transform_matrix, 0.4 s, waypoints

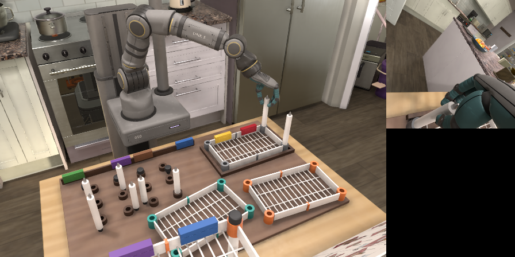R 461 340 132, 3 3 -100, 76 65 4, 13, tips 14 24 104, 20 50 106, 5 49 105. Base. Camera 1175 -249 663, -75 33 -57, 43 90 -3
matrix: -0.651 0.758 0.026 0.461 0.759 0.651 0.026 0.340 0.003 0.037 -0.999 0.132; gripper: 0.013; thumb: 0.014 0.024 0.104; index: 0.020 0.050 0.106; middle: 0.005 0.049 0.105
base: 0.000 0.000 0.000

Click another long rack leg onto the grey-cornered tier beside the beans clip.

matrix: -0.652 0.758 0.026 0.462 0.758 0.651 0.026 0.336 0.003 0.037 -0.999 0.157; gripper: 0.040; thumb: 0.013 0.012 0.104; index: 0.020 0.065 0.105; middle: 0.005 0.065 0.105
